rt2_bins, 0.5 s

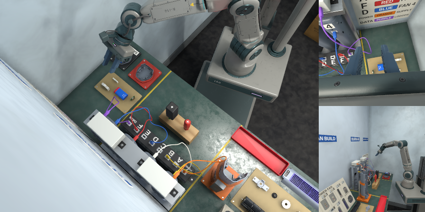R 426 -461 416, 56 -31 -77, -44 -90 3, 32. Camera 804 -52 1351, -30 -17 -94, -37 93 -5

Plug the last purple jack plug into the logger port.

0 69 96 119 125 137 116 181
